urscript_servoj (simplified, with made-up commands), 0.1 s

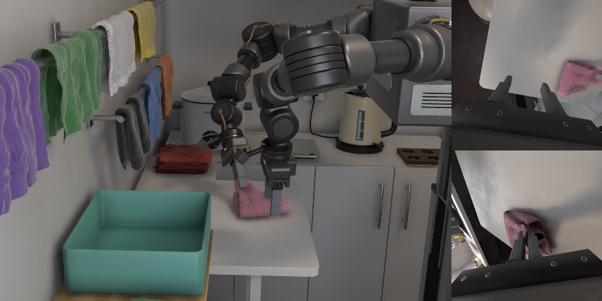R joints 81 21 -114 89 -35 17 -41, 479 -32 55, -22 57 -80, 29 -74 -61, 7. L joints 94 43 -115 126 -58 -10 -3, 411 225 112, 3 -21 -98, 14 -97 21, 60. Torso joints 842. Base. Camera 497 1540 645, 2 -95 -30, -100 -2 1
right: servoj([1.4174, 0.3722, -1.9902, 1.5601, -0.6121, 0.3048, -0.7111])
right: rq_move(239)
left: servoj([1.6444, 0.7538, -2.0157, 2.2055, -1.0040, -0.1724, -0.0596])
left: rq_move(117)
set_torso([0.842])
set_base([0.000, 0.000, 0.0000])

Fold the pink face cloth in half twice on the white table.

right: servoj([1.3622, 0.3886, -1.9914, 1.4987, -0.5643, 0.3643, -0.7738])
right: rq_move(242)
